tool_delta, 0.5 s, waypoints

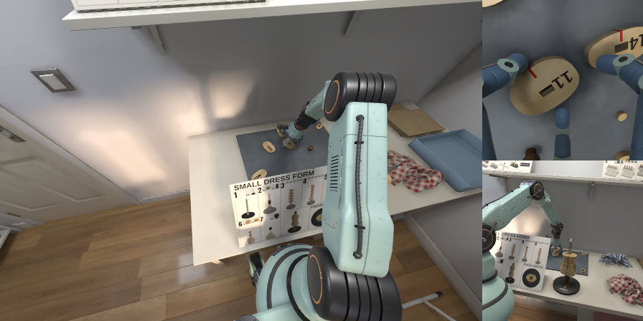R 266 688 618, -11 96 26, 57 -15 81, 77, tips 0 -47 147, 40 23 146, -40 23 146. Base. Camera 725, 0 82 57, 100 0 0

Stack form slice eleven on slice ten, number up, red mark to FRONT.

R497498506500500500471t500509498i491495499m509494499 B500500500
